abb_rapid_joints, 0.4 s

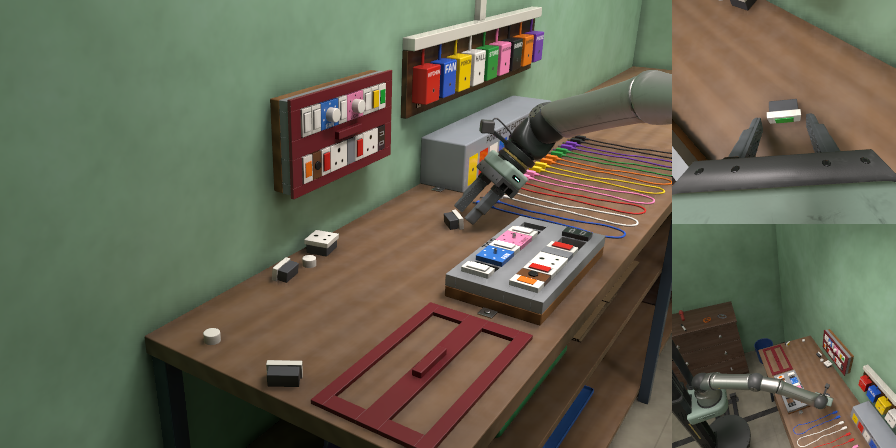R joints 34 70 5 43 40 63 -94, 752 -276 30, 47 46 -75, 70 -72 -1, 58. Torso joints 435. Base. Camera 199 909 546, 55 -74 -39, -81 -59 -1
MoveAbsJ [33.7,69.7,4.9,43.1,40.5,63.4,-94.0], vmax, fine, tool0;
g_MoveTo 57.6;
Set_torso [434.7];
Set_base [0.0,0.0,0.0];

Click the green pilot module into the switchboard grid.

MoveAbsJ [33.3,71.0,5.0,42.4,40.5,62.6,-94.0], vmax, fine, tool0;
Set_base [0.0,0.1,0.0];
